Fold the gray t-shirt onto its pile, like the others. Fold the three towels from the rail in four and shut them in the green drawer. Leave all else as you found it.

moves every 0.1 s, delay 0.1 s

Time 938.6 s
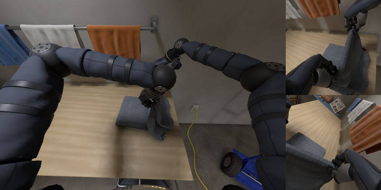C546 R518592377501600506402500521002t520543622i521562625m504558625r488554621l472555610e587544308 L511592323534594499567475430001t515458624i525443626m504441625r488447622l473447610e433533313 E500546

R482516502502501498500 L482517502
R482518501 L482517501
R481517501501500499500 L482517501
R482517502502500498500 L482517502500500499500
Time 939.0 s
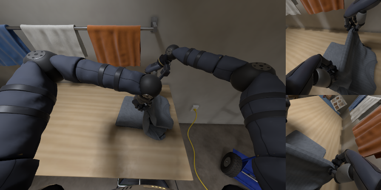C546 R510600378503600508403502522002t519543622i521562625m504558625r488554621l472555610e581546310 L503600324535594500567474430001t515458624i525443626m504441625r488447622l473447610e425538313 E500546

R482517502502500498500 L481517502
R481517501502500498500 L481516502500500499500
R481516501502500499500 L481517501
R482516501502500499500 L482517501e482506495
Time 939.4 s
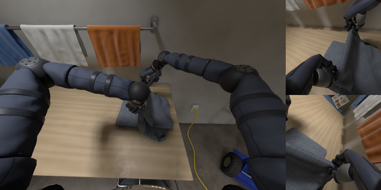C546 R502607379506599510403504522002t519543622i521562625m504558625r488554621l472555610e575549312 L495607325537593499566473430001t515458624i525443626m504441625r488447622l473447610e416543312 E500546

R482516501502500498500e481503505 L482516501500500499500
R482515502503500497500 L482515502
R481514502504501498500 L481515502500500498500
R482516501503501498500 L481515502
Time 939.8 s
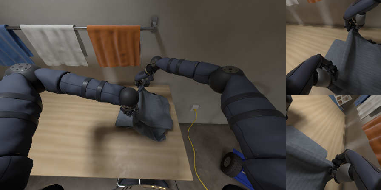C546 R494614379509599513403506522002t519543622i521562625m504558625r488554621l472555610e567550314 L487614326538593499566473430001t515458624i525443626m504441625r488447622l473447610e408546309 E500546

R482515501503500497500 L482515501500500498500
R482514501503500497500 L483515501
R483514501504501497500 L482514502500500499500
R483514501504501498500 L483514502500500498500
